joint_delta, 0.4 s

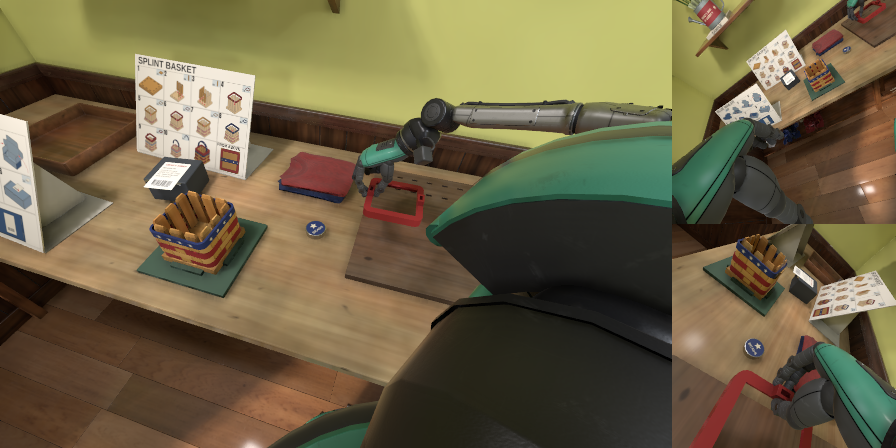R joints 73 103 -89 103 117 -40 -46, 382 -482 139, 0 -1 -100, 87 49 -1, 11, tips 15 34 125, 24 59 125, 7 60 125, -10 42 56, -22 42 51. L joints -14 93 58 87 119 -103 -37, 361 457 487, 0 1 -100, -66 75 1, 96, tips 15 12 123, 21 -106 124, 4 -106 125, -13 -107 122, -28 -104 102. Torso joints 312. Base. Head -44 45. Camera 84 -57 568, 47 -49 -73, -69 -72 4

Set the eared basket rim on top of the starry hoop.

R486393572539329491735489t502514495i498493497m499493497r500500501l500500500 B500500500
